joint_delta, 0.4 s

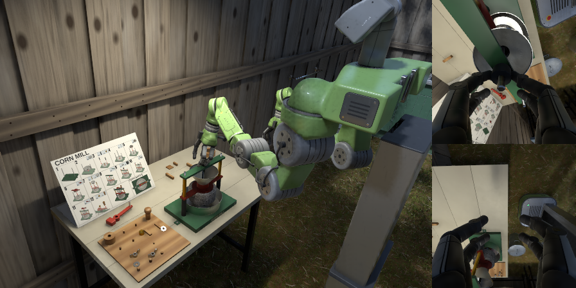R joints 30 -14 88 35 127 149 -88, 458 -377 252, 0 14 -99, -100 -1 0, 53, tips 18 -35 146, 18 35 146, -18 35 146, -18 -35 146. L joints -27 20 58 28 34 -133 42, 588 16 258, 12 23 -97, -87 49 1, 26, tips 19 16 146, 18 -26 148, -18 -33 147, -18 33 146. Torso joints 812. Base. Camera -178 856 932, 56 -69 -46, -75 -66 7

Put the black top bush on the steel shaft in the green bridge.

R500501500500500500500501t500499500i500501500m500500500r500500500 L500499498501498503498485t501491496i500514497m500500500r500500500 B500500500
